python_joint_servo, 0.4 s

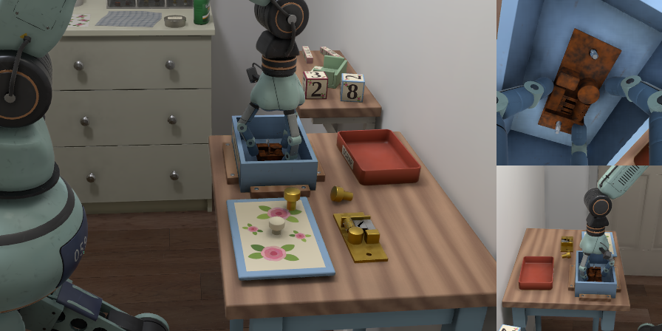R joints -17 12 117 -5 39 19, 379 117 32, 1 0 -100, 100 2 1, 61, tips 0 -38 147, 33 19 147, -33 19 147. Torso joints 149. Base. Camera 346 -911 541, -1 88 -47, 100 3 2
arm.servo_j([-0.291, 0.210, 2.049, -0.091, 0.687, 0.339])
arm.gripper.move(0.061)
arm.move_thumb(0.000, -0.038, 0.147)
arm.move_index(0.033, 0.019, 0.147)
arm.move_middle(-0.033, 0.019, 0.147)
torso.move(0.149)
base.move(0.000, 0.000, 0.000)

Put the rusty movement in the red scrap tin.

arm.servo_j([-0.293, 0.212, 2.063, -0.093, 0.671, 0.343])
arm.gripper.move(0.035)
arm.move_thumb(0.000, -0.021, 0.142)
arm.move_index(0.013, 0.008, 0.140)
arm.move_middle(-0.012, 0.006, 0.139)
